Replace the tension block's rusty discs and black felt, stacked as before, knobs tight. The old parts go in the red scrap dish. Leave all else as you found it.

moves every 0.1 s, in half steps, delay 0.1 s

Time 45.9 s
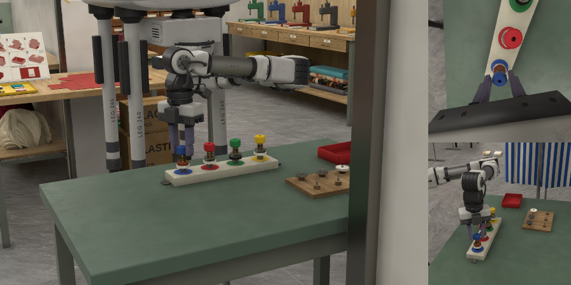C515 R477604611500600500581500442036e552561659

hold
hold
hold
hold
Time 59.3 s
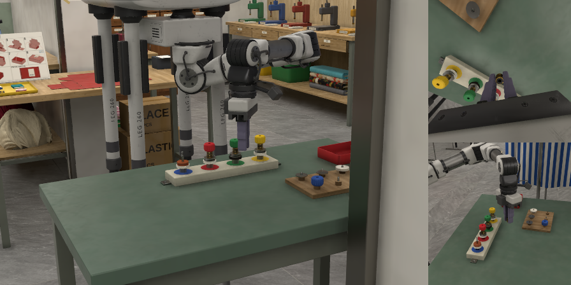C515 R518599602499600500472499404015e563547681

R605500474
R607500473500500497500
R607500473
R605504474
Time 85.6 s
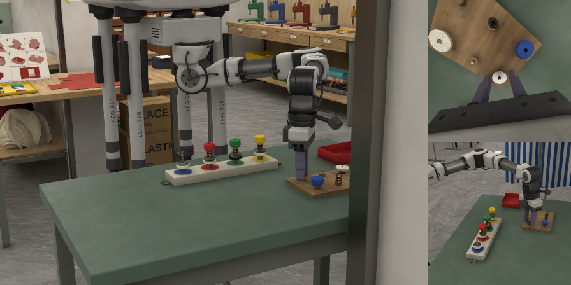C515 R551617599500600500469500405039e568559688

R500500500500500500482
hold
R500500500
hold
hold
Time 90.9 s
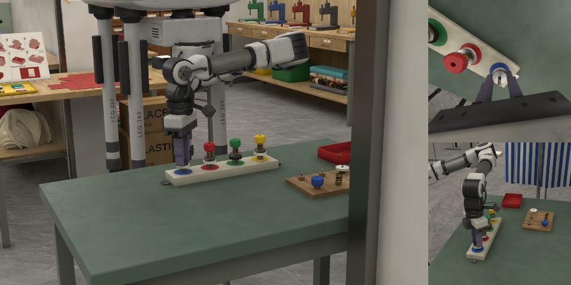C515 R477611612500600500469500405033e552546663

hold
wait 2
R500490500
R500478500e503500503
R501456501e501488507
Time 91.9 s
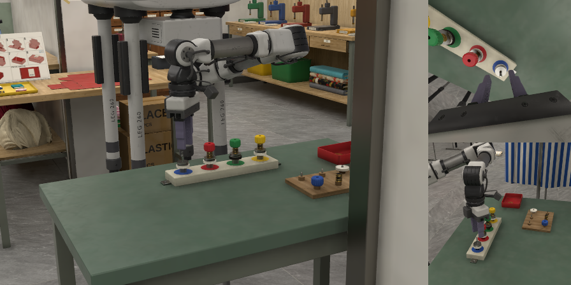C515 R480599611500600500469500405039e552542665

R592494478
R604500475
R605500474
R605500474
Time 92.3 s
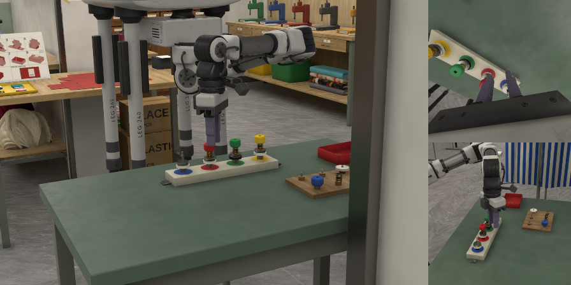C515 R500597606500600500469500405027e558543674

R605500474
R605502474e518520524
R605500474
R605500474
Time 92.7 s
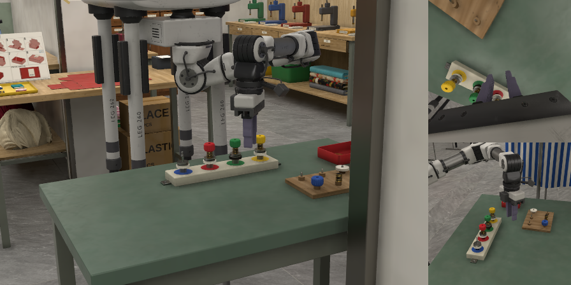C515 R522597601500600500469500405027e562547681

R605500474
R602500474
R605502474
R605514474
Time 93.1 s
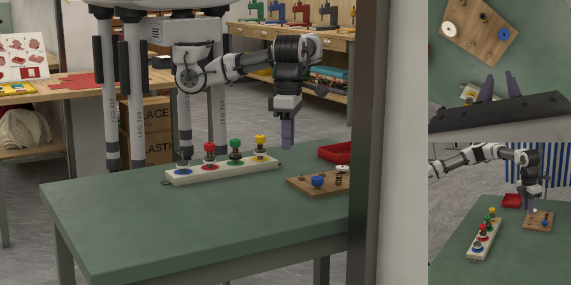C515 R544597595499600500469500405027e564549683

R602530474
R594550477
R582562479
R555552486
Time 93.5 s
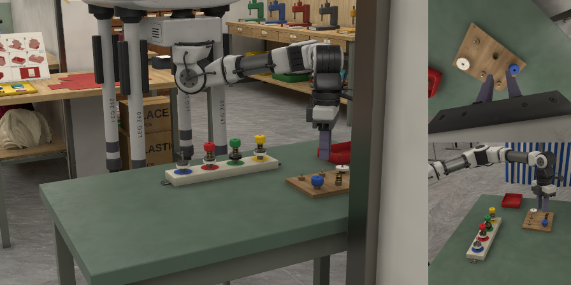C515 R566605590499600500469500405027e564553681

R527530491
R507514496
R503506497
hold
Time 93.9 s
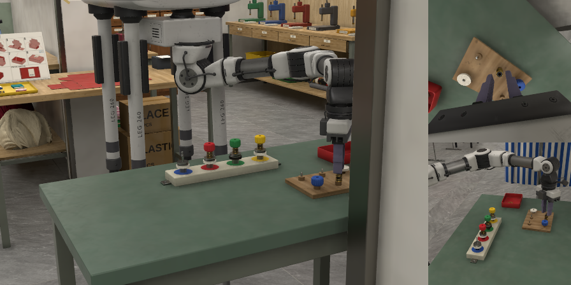C515 R571611589500600500469500405027e564558679

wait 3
R500500500
hold
hold
R500512500
R500522500
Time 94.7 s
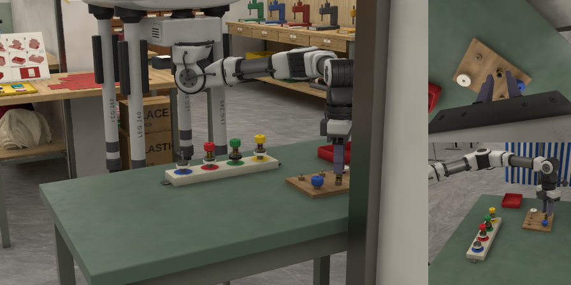C515 R571611589500600500469500405027e564558679

R500526500
R500524500
R500516500
hold
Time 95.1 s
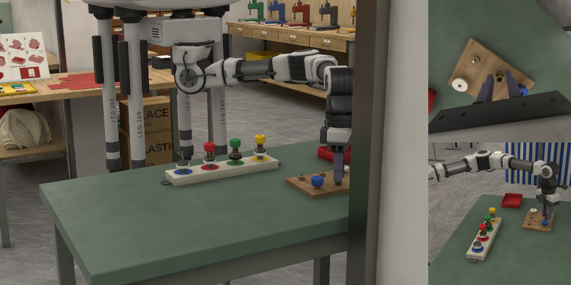C515 R571616589500600500469500405027e565560679

hold
R500500500500500500483
hold
hold
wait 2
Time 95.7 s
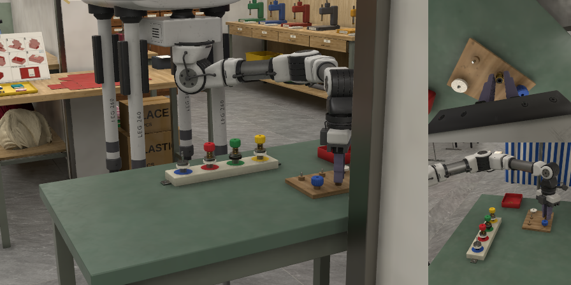C515 R572617589500600500469500405016e565560679

hold
R500500500500500500494
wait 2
R500490500
R499474501
R491450503
R477434505
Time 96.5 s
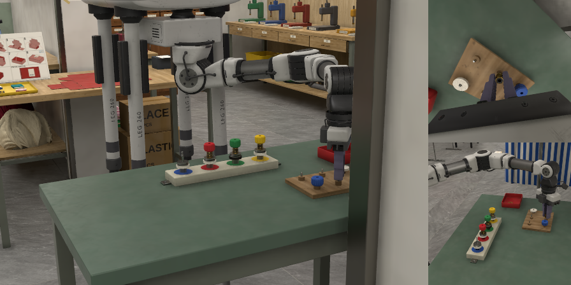C515 R571614589500600500469500405015e564559679

R450434512
R422446520
R402468525
R393488527e504494513
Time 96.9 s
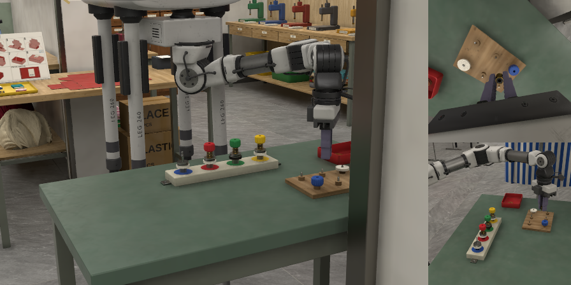C515 R562601591500600499469500405015e564552681

R389500526
R389502526
R388502527
R388500527
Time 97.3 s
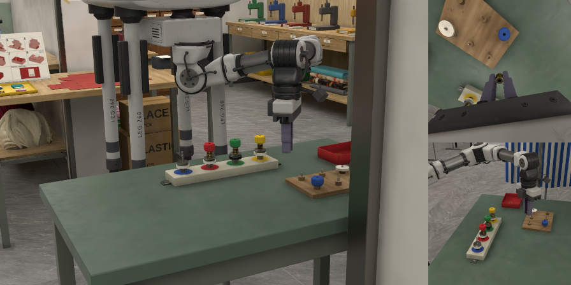C515 R539600597501600500469500405015e564550683

R389502526
R389500526
R391500527
R388500527
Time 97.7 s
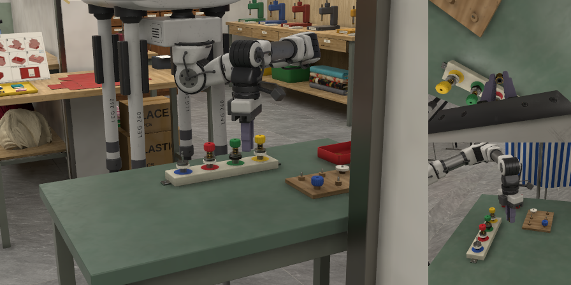C515 R515600602501600500469500405015e562547680

R389500526
R392500526
R398500526e470494454
R410502522
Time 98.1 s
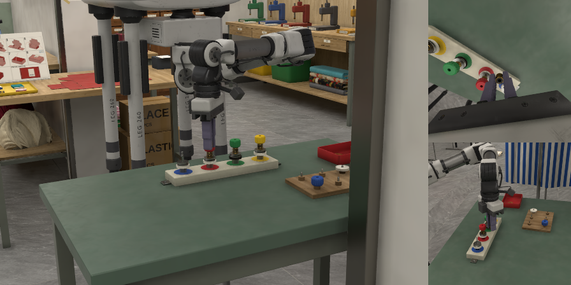C515 R492600608501600500469500405015e556544671

R439504514
R469506508
R489504503
R496502501
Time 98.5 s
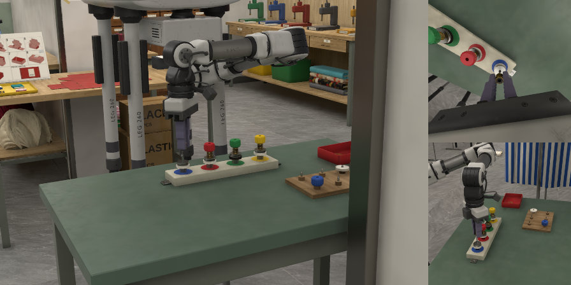C515 R478600611501600500469500405015e551543664

R497502500
hold
hold
hold
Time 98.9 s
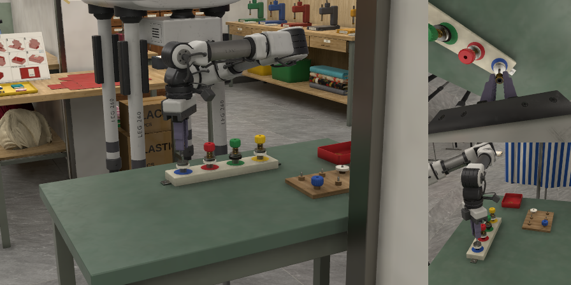C515 R477601611500600500469500405015e551543664

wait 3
R500502500
R503506500
R501512501
R500514500
R500520500
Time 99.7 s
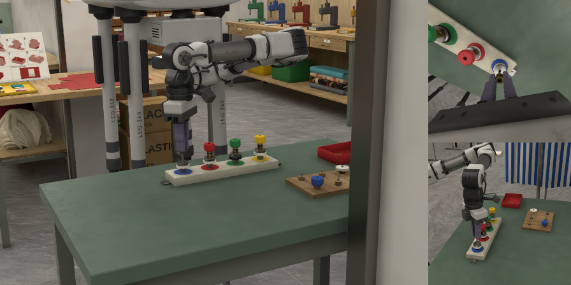C515 R477602612500600500469500405015e551544664

R500524500
R500526500
R500520500
R500514500
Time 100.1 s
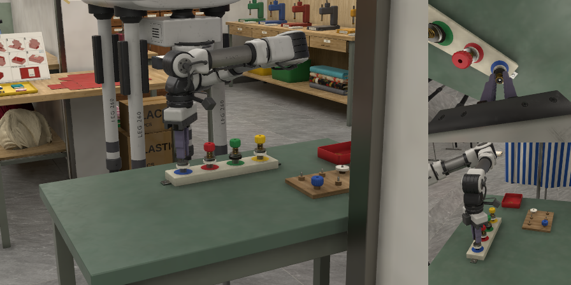C515 R477607611500600500469500405015e552546663

R500508500500500500510
hold
hold
hold
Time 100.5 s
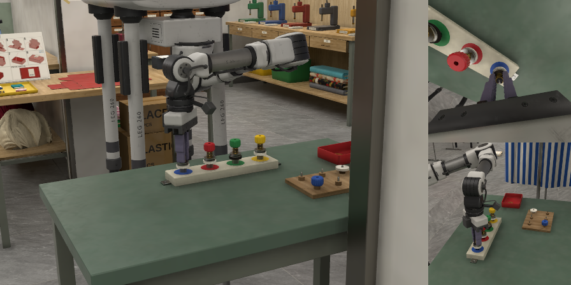C515 R477609611500600500469500405021e552546663

hold
hold
R500490500500494500500
R500478500500488500500
R501462501500480500500
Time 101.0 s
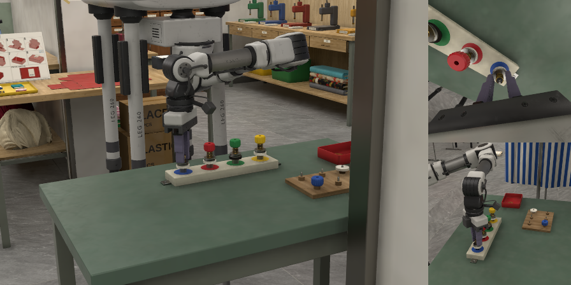C515 R477608611500600500470500404025e552546663

R504454499500474500514
R521464491499472501500
R544484483500472500500
R570496475501472501500
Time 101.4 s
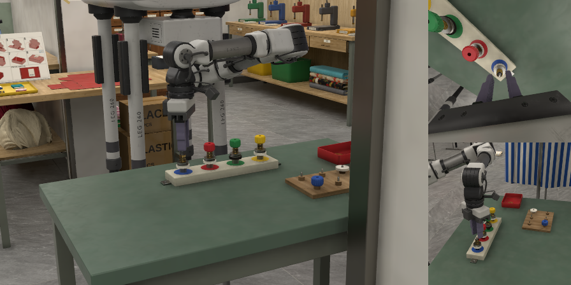C515 R479600611500600499487499401034e552541665

R588500468500470500500
R600500465500470500500e528512537
R603500465500472500500
R603500463500472500500
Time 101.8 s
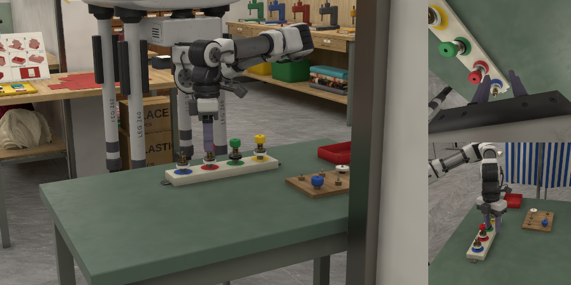C515 R496600605500600500509500400039e557542673

R601500464499472499500
R601500464499472499500
R603500463500472500500
R601500461500472500500
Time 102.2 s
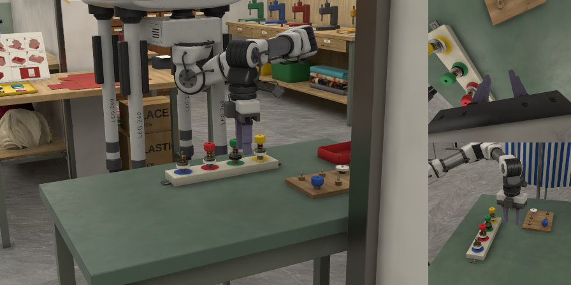C515 R518600597500600500529500404039e560543678

R600502463499472499500
R601506464499472499500
R600516465499470499500
R591536465500470500500
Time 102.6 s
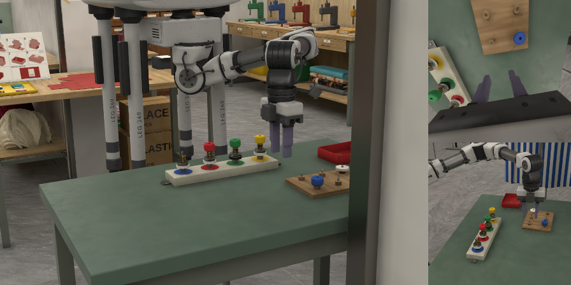C515 R540600589499600500549500413039e560545678

R578552469500472500500
R553546480500478497500
R527530491500484497500
R510514496499492499500
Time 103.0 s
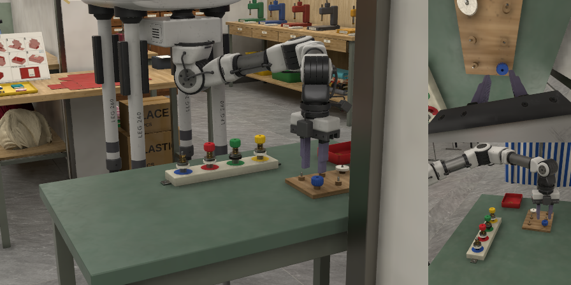C515 R556609583499600500565501424039e560551674

R503506497
hold
hold
hold
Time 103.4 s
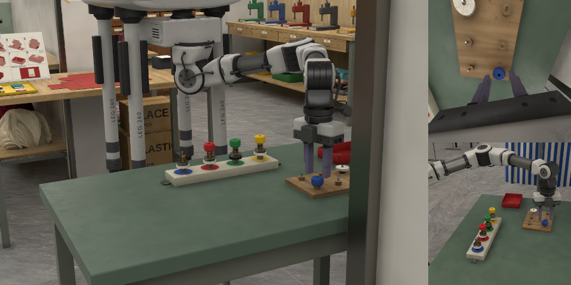C515 R558611583500600500568500426039e560552673

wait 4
R501512501
R501524501
R501530501
R500528500
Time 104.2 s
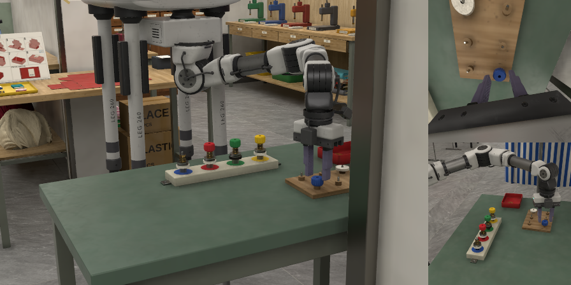C515 R558613583500600500568500426039e560553674

R500518500
hold
hold
R500498500500500500476
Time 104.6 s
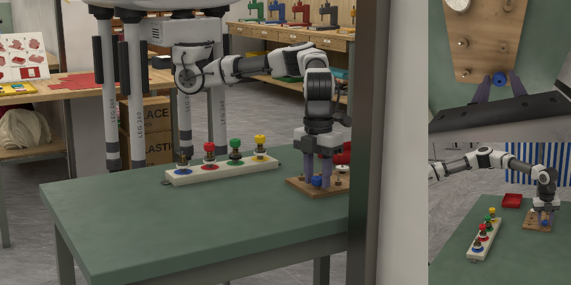C515 R558617583500600500568500426039e561554674

hold
R500500500
hold
hold
hold
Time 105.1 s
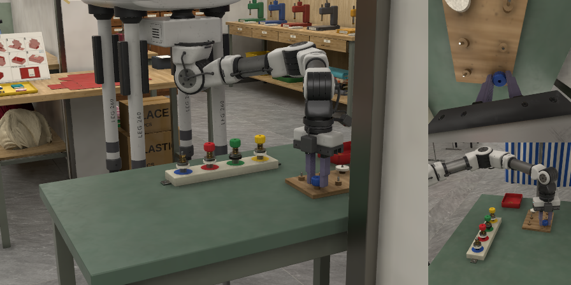C515 R558617583500600500568500426027e561554674

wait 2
R500490500500504500500
R499476501500508500500
R491450503500514500500
R479432507500518500500e497474506
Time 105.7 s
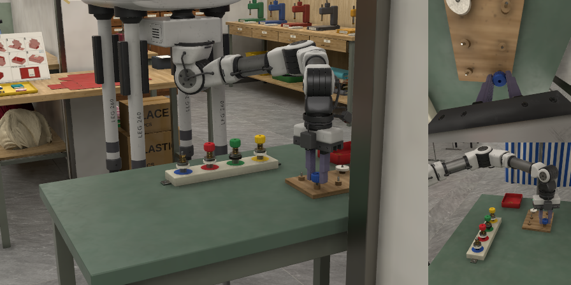C515 R557614583500600500565500424027e561553674

R450432517500520500500
R424446528500520500500
R405470533500520500500
R396488536501520501500
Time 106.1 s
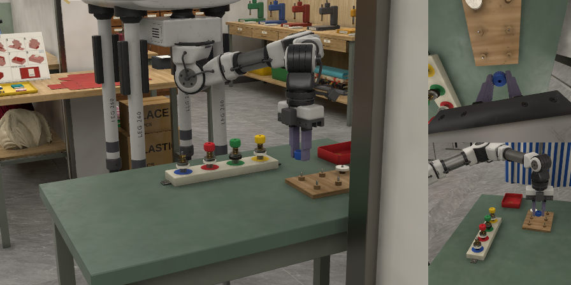C515 R546601587501600499553499415027e560547677

R390500539501522501500
R392502540501522501500
R393502539501520501500
R392500537501520501500
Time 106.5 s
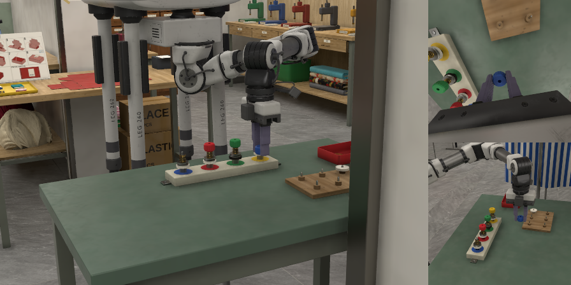C515 R523600595500600500539499408027e560543678

R390500539501520501500
R390500539500520500500e485496476
R393500539500520500500
R395500537501520501500
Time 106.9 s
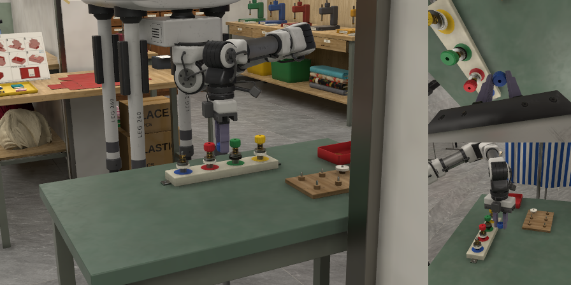C515 R500600604501600499525499403027e558541675

R400500535501520501500
R412500532500520500500
R440504521500516500500
R470506509501510501500
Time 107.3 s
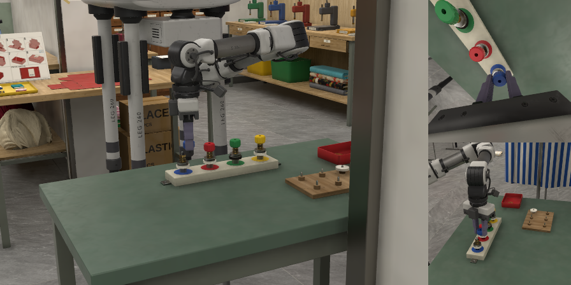C515 R480600611501600500511500401027e552539667

R490506504501506501500
R496504501
hold
hold
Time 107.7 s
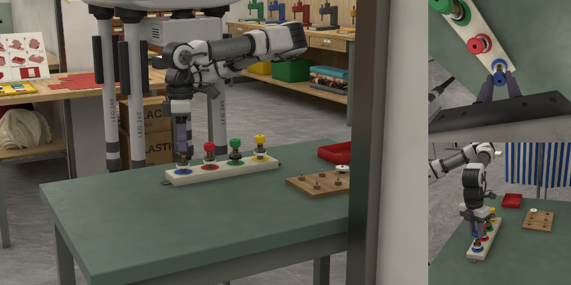C515 R477601611500600500507500400027e550540665

R500500500
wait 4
R500502500
R500506500
R499510501
R499512501
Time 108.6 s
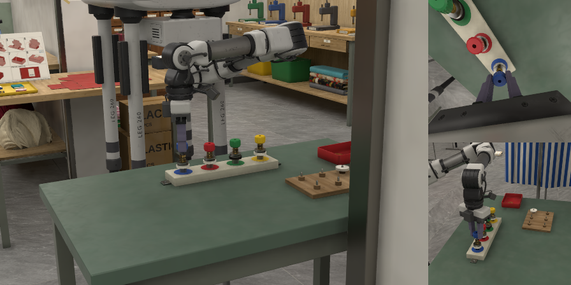C515 R477602611500600500507500400027e550540665

R500510500
R500508500
hold
hold
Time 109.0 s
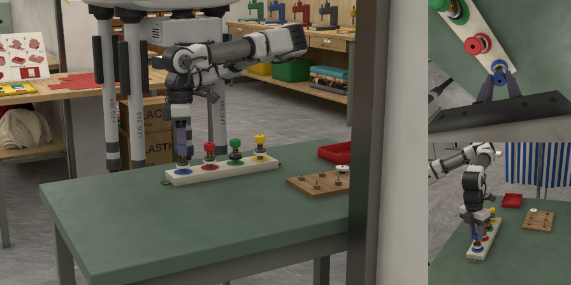C515 R477604612500600500507500400027e551540665

R500502500500546500500
R500502500500592500500e509536492
R500502500500612500500
R500502500500616500500
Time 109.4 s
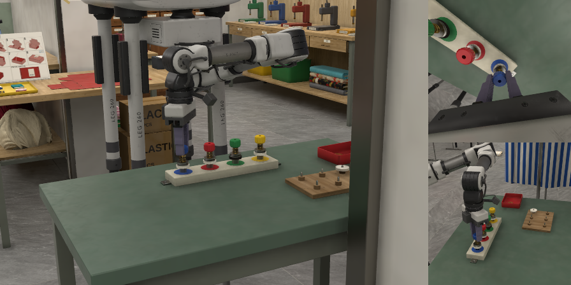C515 R477604611500600500466500406027e551544664

R500502500500616500500
R500502500500616500500
R500502500500616500500
R500502500500616500500e503536492
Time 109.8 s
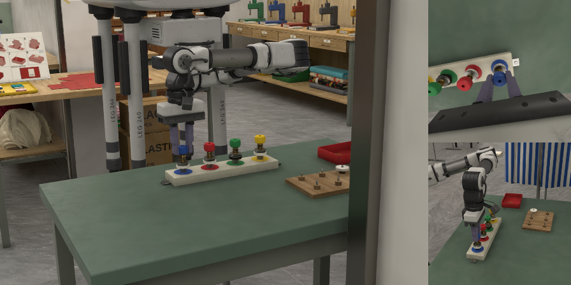C515 R477604611500600500407500463027e552550662

R500502500499616499500
R500502500499614499500
R500502500499614499500
R500502500499616499500
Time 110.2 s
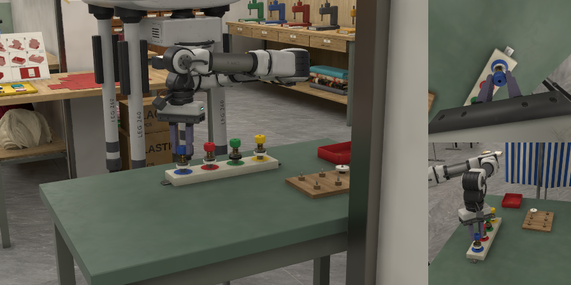C515 R477604611499600500410499544027e553557661

R500502500500616497500e499498499
R500502500499616499500
R500502500499616499500
R501502501499616499500e499504499
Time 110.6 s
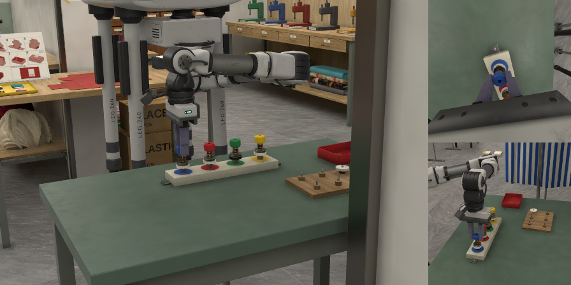C515 R477604611500600501473499596027e553559660

R500502500499614499500e501484504
R500502500499614499500
R500502500499614499500
R500502500499616499500e501512499
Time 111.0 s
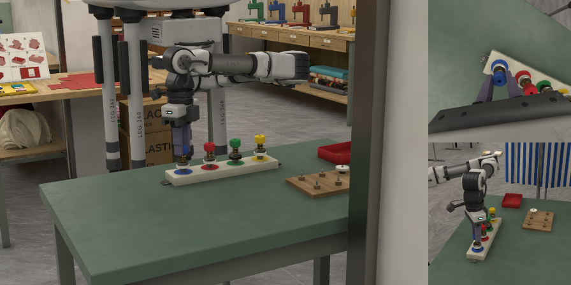C515 R477604612500600501554500584027e553558660

R500502500499616499500e501486504
R500502500499614499500
R500502500499614499500
R500502500500608500510
